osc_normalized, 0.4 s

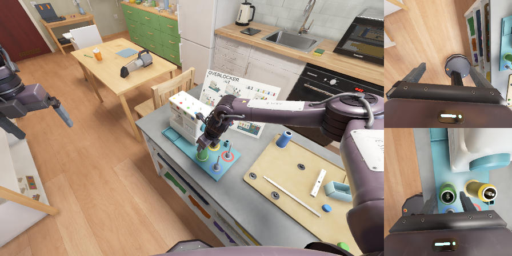R 550 -104 123, 21 16 -96, 64 -77 0, 58. L 466 385 396, -4 0 -100, 29 -96 -1, 110. Base. Head -6 48. Camera 135 -6 730, 66 -6 -75, -10 -100 0

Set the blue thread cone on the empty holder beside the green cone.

[0.016, -0.129, 0.409, 0.001, 0.010, -0.085, -0.12, 0.000, 0.000, 0.000, 0.000, 0.000, 0.000, -1.00, 0.000, 0.000, 0.000, 0.000, 0.000]
